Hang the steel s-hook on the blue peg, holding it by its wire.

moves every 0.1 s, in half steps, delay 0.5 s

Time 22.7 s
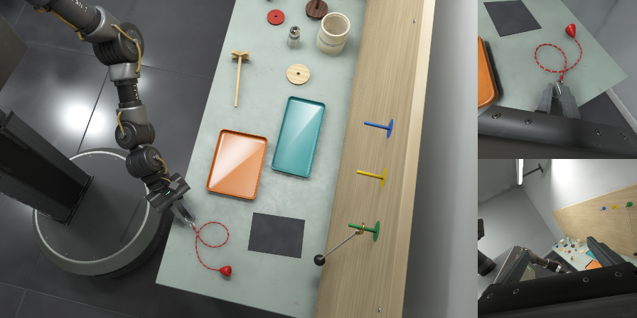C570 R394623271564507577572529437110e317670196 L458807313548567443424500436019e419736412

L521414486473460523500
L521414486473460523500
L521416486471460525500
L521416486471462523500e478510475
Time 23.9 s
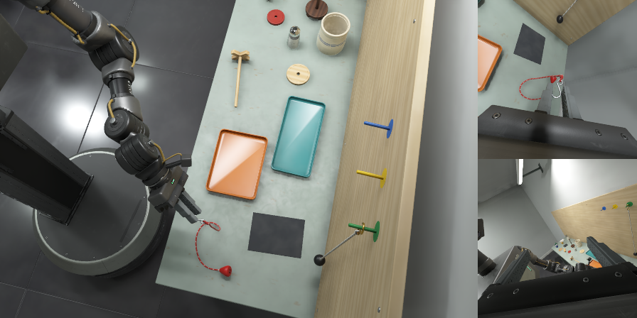C570 R394623271564507577572529437110e317670196 L469760305557563447486444418019e414737406

L521416488468462520500
L525416489468464520500
L528418491468464520500
L532420494468464520500
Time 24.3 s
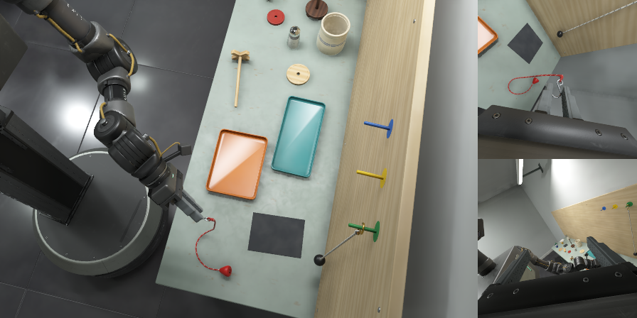C570 R394623271564507577572529437110e317670196 L473743302561561449517427434019e417735395

L537420497466462520500e605404484
L538422501466464520500e587412495
L544422507466464520500e562430498
L545422509464464519500e540450496
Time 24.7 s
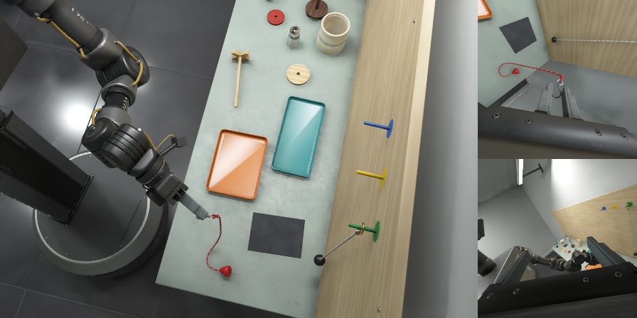C570 R394623271564507577572529437110e317670196 L477725299565558452543419460019e432725385

L548428514464464517500e527466497
L554430517462466517500e520470494
L557438521462466517500e513476488
L561442522462466517500e506482489
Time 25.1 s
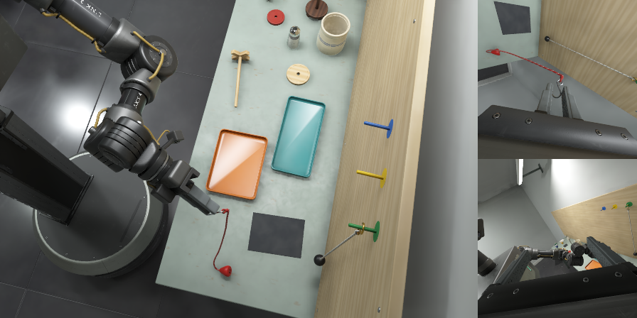C570 R394623271564507577572529437110e317670196 L485709299570556455560421494019e450707383

L564446527462464515500
L565452531460466515500
L568456536461466513500
L568462536461466513500e492500478
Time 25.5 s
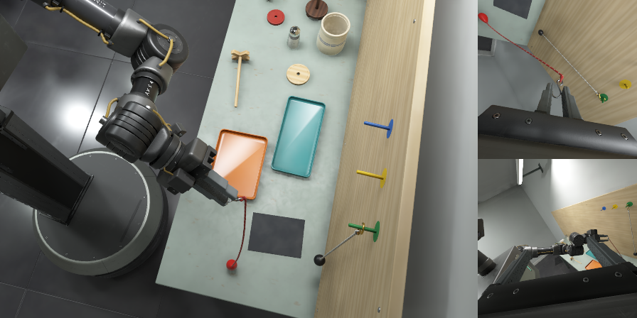C570 R394623271564507577572529437110e317670196 L495695301573555459568433530019e454701381

L572464539461466513500e487500473
L573470541459466512500
L573474545459466512500
L573480545459466512500
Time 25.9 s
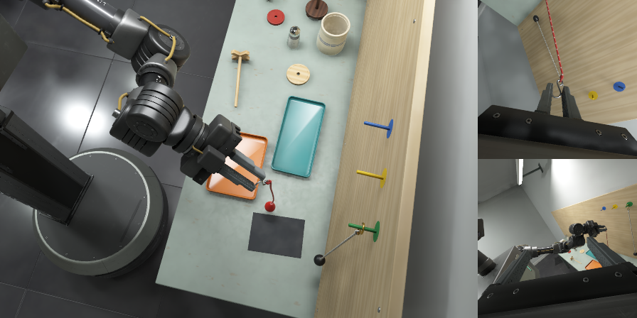C570 R394623271564507577572529437110e317670196 L508684307576553462563454562019e454699378

L569484544463468511500
L563488541468472508500
L556490537477480504500
L547494532485488501500
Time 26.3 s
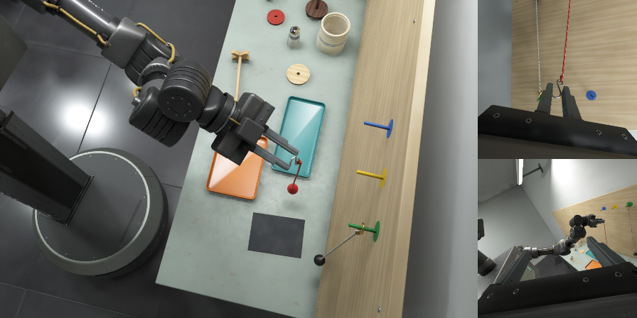C570 R394623271564507577572529437110e317670196 L523677315579550466549481585019e450699370

L532494525
L519496516
hold
L502500502500500500500
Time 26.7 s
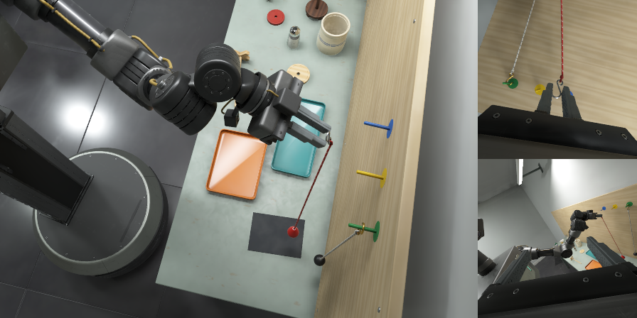C570 R394623271564507577572529437110e317670196 L537674323582549470530507595019e447696362

L500498500
hold
hold
hold
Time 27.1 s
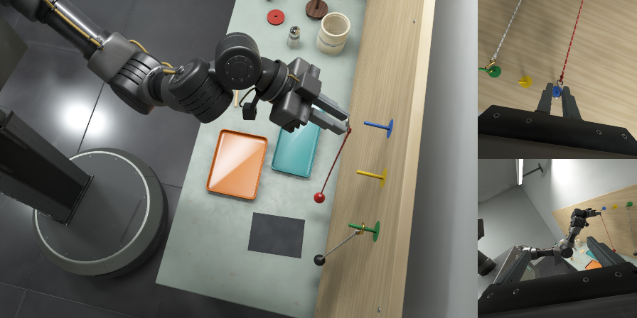C570 R394623271564507577572529437110e317670196 L543673328583548471527511596019e447695361

hold
hold
hold
hold
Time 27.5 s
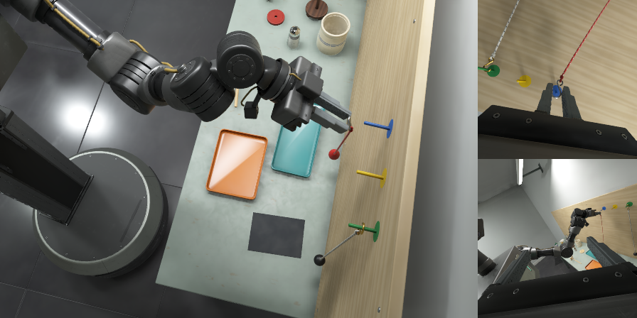C570 R394623271564507577572529437110e317670196 L543673328583548471527511596019e447695361

hold
hold
hold
hold
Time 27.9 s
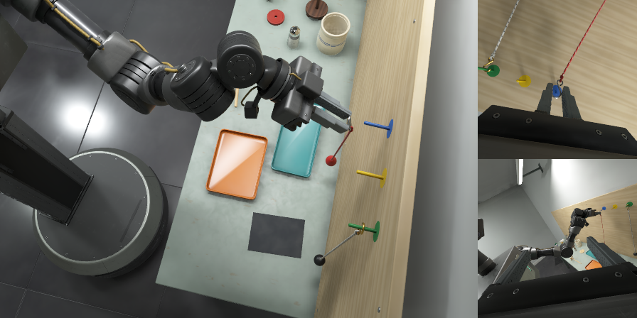C570 R394623271564507577572529437110e317670196 L543673328583548471527511596019e447695361

hold
hold
hold
hold
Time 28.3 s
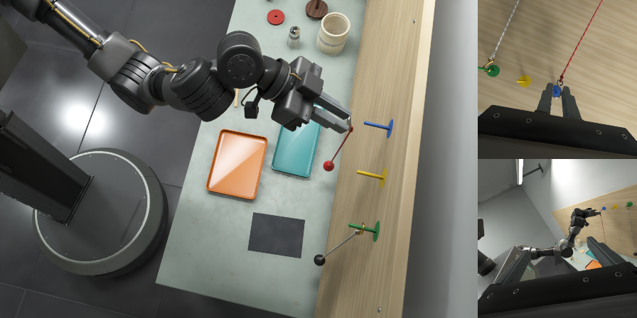C570 R394623271564507577572529437110e317670196 L543673328583548471527511596019e447695361

hold
L504500501
L508498500
L515496499
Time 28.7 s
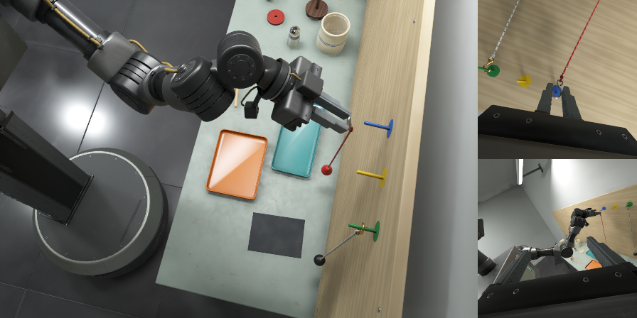C570 R394623271564507577572529437110e317670196 L543673328583548471527511596019e447695361

L519496498
L521498498
L519498498
L519500498
